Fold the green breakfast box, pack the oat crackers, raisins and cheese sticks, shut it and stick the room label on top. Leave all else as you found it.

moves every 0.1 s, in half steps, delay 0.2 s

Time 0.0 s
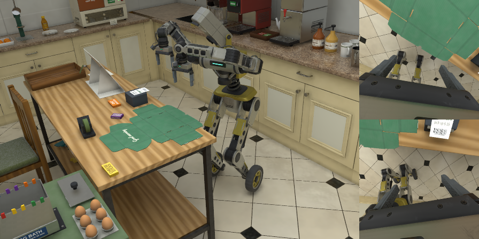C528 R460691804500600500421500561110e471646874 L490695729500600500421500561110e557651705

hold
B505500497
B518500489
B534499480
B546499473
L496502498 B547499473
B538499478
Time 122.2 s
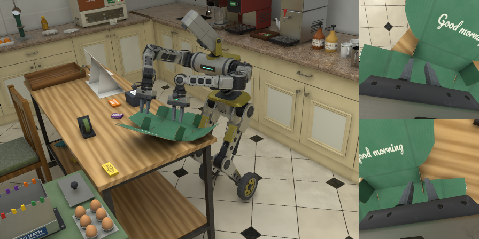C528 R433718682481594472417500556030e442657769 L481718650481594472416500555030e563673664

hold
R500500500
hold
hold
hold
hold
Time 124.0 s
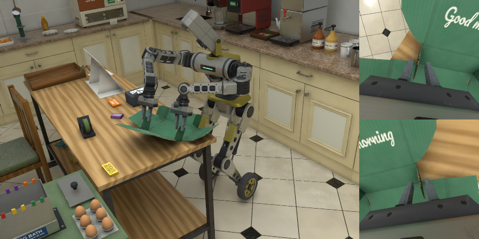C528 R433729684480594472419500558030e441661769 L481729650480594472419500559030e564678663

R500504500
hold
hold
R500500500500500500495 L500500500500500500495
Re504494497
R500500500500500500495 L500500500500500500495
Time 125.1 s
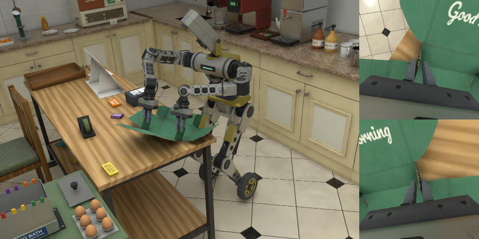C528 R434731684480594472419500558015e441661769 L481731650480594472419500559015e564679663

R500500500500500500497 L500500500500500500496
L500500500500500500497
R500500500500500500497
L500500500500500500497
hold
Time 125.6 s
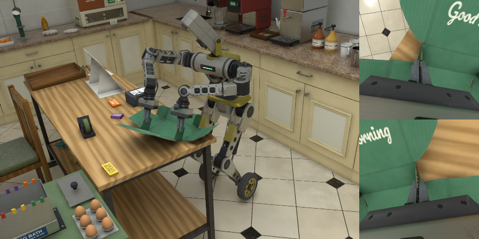C528 R433731684480594472419500558002e441661769 L481731650480594472419500558004e564679663

R501500498500500500504
R500500500 L496500503
R496500503500502500500 L490500502500504500500
R492500507498506499500 L480500499500508500504
R488500512499510497500 L472500498502512501500
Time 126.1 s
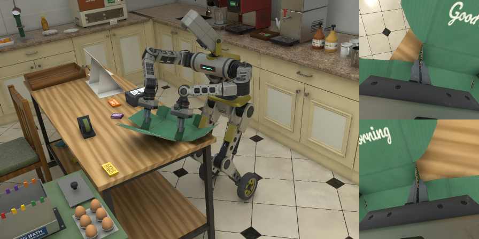C528 R433731685479594473420499559002e441661769 L481731650480594472419501558002e564679663

R484500515499512497500 L466500497502514501500
R483500516500512500500 L463500498500516500500
R485500517500512500500 L463500498500514500500
R487500514500510500500 L469500500502512501500
R490500511498508499500 L476500499501510503500
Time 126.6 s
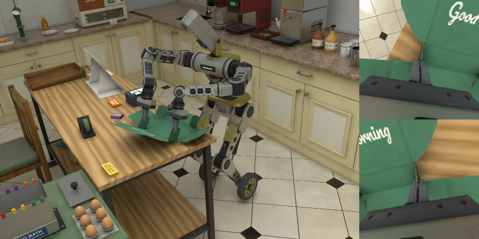C528 R429731689477594476427500569002e440660772 L471731649478594475427501568003e557679665

R495500506 L487500500
L495500502
R501500498500500500500 L499500502500502500500
L499500502
hold
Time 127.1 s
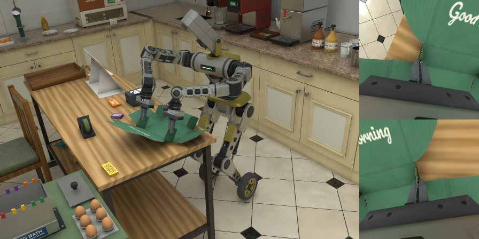C528 R427731690476594476429500571002e439659773 L469731649476594476429500570003e554680665

L499500502500500500540
L499500502502500501540
L501500498500500500540
L501500498500502500540
L500500500500502500540
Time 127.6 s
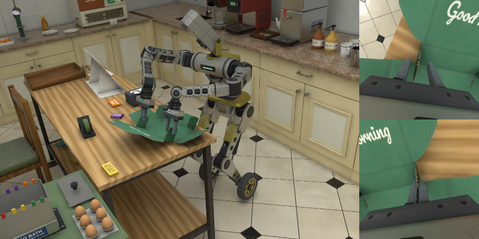C528 R428731690476594476429500571002e439659773 L469731649476594476429500570045e554680665

L500500500500500500524
hold
hold
L502498501
L505488503
L509472509
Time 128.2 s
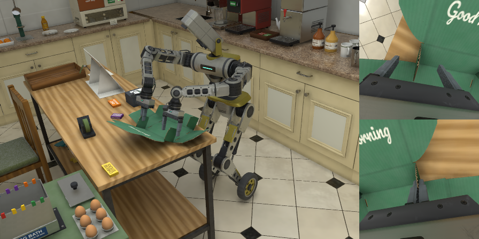C528 R428731690476594476429500571002e439659773 L469731649476594476429500571100e554680665

L511448523504500497500
L512436544507500495500
L499458575513500486500
L487494600522498477500
L485524608526498475500
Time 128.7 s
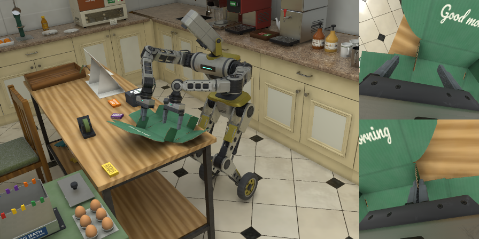C528 R428731690476594476429500571002e439659773 L472720656479595479429500571100e554674666

L492542598524500478500
L502566579519500483500
L509584560513500486500
L508594533509500491500
L504592511504500497500e496540500
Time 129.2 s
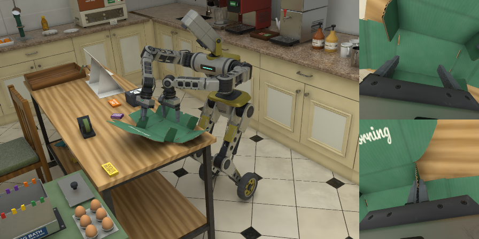C528 R428731690476594476429500571002e439659773 L470733682499600499429500570100e542680671

L500574500e498528499
R502500501 L500548500
R506500505 L500526500
R512500512
R523504522504498495500
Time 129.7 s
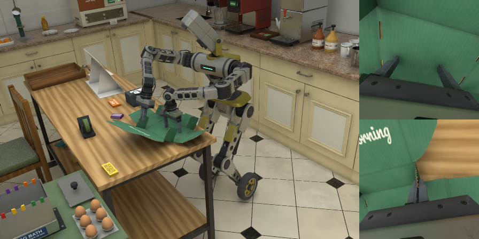C528 R428731691475593475429500571002e439659773 L471746683500600500429500570099e542685671

R530508530507498495504
R534516534508500493500
R534524536511500490500e497494510
R533534534512500488500
R528542529515500487500
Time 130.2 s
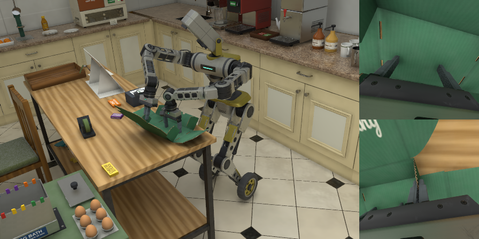C528 R434733697477595477429500570003e438657777 L471746683500600500429500570099e542685671

R522548524512498488500
R515550519512498488500
R510548511511500490500
R505542504
R500534500505498494500
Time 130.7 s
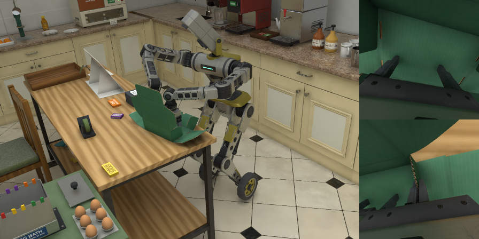C528 R440740703484597484429500571003e437659776 L471746683499600500429500570099e541686671

R499536502
hold
hold
hold
R498528499504500497500 L500484500501500498477
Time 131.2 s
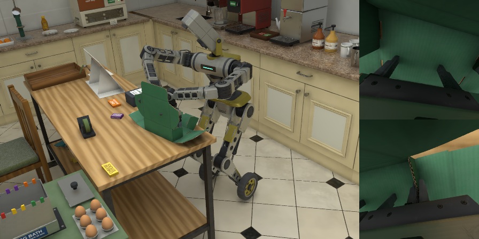C528 R440741703486598485429500570003e437661776 L471746683499600500429500570099e541686671

L498442499
L497406496
L500402496500496500500
L507424490500476500500
L513446482500454500500
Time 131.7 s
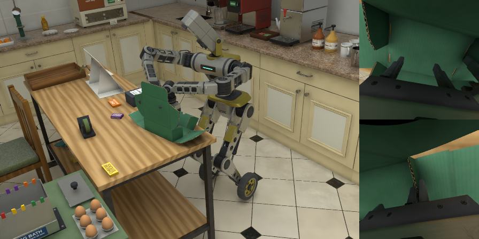C528 R440742702486598486429500570002e437661775 L471730683500600500428500570076e542678671

L518458476500442500500
L518464476501438498500
L522472473501438498500
L525480467500438500500
L531494464500440500500
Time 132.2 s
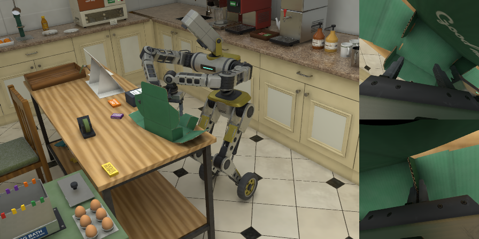C528 R440742702486598486429500570002e437661775 L476718678501600500404501526076e547672670

L534506457500440500500
L538512454500438500500
L537514456500440500500
L529520463500452500500
L519524474500466500500
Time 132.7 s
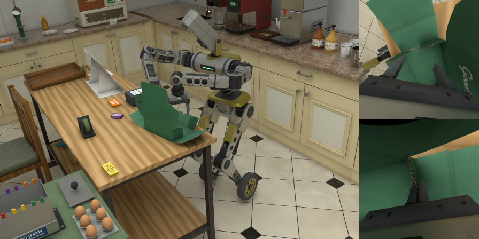C528 R440742702486598486429500570002e437661775 L485719667500600500404500471076e557672666

L510520485501480498500
L504512491501490498500
hold
hold
hold
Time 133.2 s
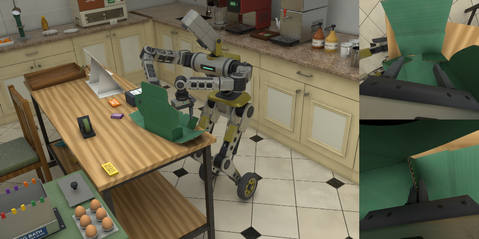C528 R440742702486598486429500570002e437661775 L488722663500600500411500454076e560674664

hold
hold
L496502498
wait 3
L498514495500502500500e504498500
L500526491
L499530493
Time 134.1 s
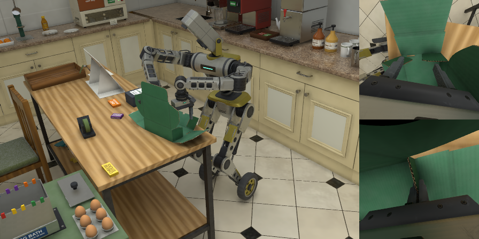C528 R440742702486598486429500570002e437661775 L488723663500600500411500455076e560674664

L499530497
L498528499
L499526497
L501520498
L501520498
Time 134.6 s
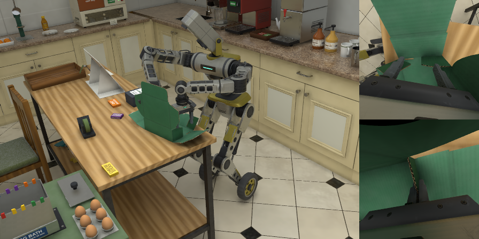C528 R440742702486598486429500570002e437661775 L488728662499600499411499455076e560676664

hold
hold
R501508503501500498528
R503496504
R503476504
R505456504
